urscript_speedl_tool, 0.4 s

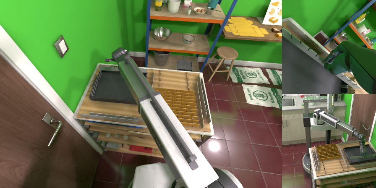R -120 684 741, 3 100 0, 8 0 100, 0, tips 15 41 122, 23 54 121, 7 53 123, -8 28 65, -17 31 57. Base. Head 10 53. Camera 1669, 0 80 60, 100 0 0

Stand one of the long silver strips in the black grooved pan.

speedl(in_tool([0.001, -0.001, 0.021, -0.02, 0.00, -0.02]), a=5)
rq_move(255)
set_thumb([0.000, 0.000, 0.000])
set_index([0.000, 0.000, 0.000])
set_middle([0.000, 0.000, 0.000])
set_ring([0.000, 0.000, 0.000])
set_little([0.000, 0.000, 0.000])
set_base([0.000, 0.000, 0.000])
set_head([0.00, 0.00])
